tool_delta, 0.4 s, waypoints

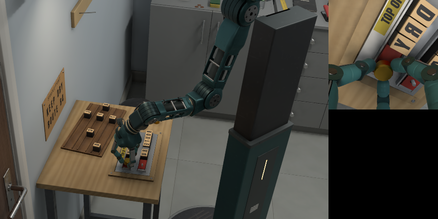R -55 1199 1331, 1 100 0, 99 -1 -11, 25, tips 0 -21 153, 18 10 153, -18 10 152. Base. Camera 1239, 4 58 81, 100 -7 0

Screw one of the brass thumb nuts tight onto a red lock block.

R500500500501499534482t500507496i489494494m510494496 B500500500
